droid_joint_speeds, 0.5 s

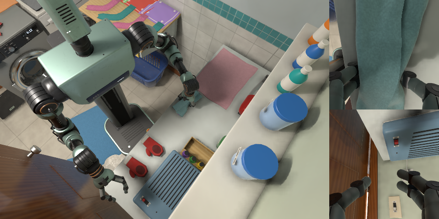R joints -4 12 137 7 -83 -81, 510 -260 1094, 77 0 -64, 0 100 0, 45, tips 0 -32 145, 12 31 146, -12 30 146. L joints -21 39 118 36 -92 -155, 316 364 876, -1 0 -100, 99 13 -1, 43, tips 0 28 144, 12 -31 146, -12 -32 146. Torso joints 821. Base. Camera 611 -73 2033, -28 24 -93, 64 77 0

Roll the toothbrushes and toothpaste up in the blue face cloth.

[0.00, 0.00, 0.00, 0.00, 0.00, 0.00, 0.64, 0.000, 0.000, 0.000, 0.000, 0.000, 0.000, 0.000, 0.000, 0.000, 0.00, 0.00, 0.00, 0.00, 0.00, 0.00, 0.33, 0.000, 0.041, 0.003, 0.000, -0.039, 0.002, 0.000, -0.041, 0.002, 0.000, 0.000, 0.000, 0.000]
